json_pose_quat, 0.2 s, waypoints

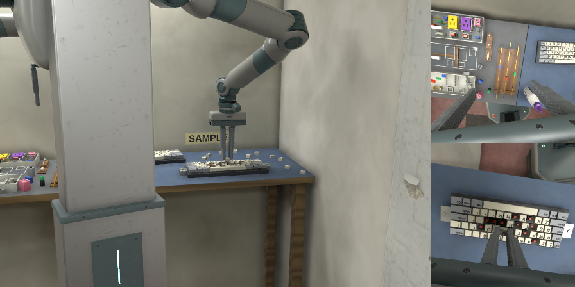R 363 -576 857, 0 0 -100, 26 97 0, 16. L 568 -18 1073, 0 0 -100, 0 -100 0, 128. Base. Camera -1197 267 1334, 87 -44 -24, -45 -89 0
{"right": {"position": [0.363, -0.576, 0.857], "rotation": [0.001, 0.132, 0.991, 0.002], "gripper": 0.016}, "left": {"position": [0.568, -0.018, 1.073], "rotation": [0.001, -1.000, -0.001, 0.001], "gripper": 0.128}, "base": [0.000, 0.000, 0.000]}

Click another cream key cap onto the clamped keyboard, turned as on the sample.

{"right": {"position": [0.364, -0.575, 0.845], "gripper": 0.010}}
